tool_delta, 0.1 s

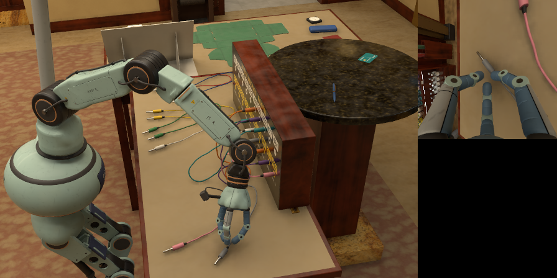R 14 1042 966, -18 83 -53, 28 56 78, 15, tips 0 -16 147, 14 8 147, -14 7 147. Base. Camera 1085, -2 58 81, 100 4 0

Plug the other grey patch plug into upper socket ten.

R504506510514495493501i500500500m500500500
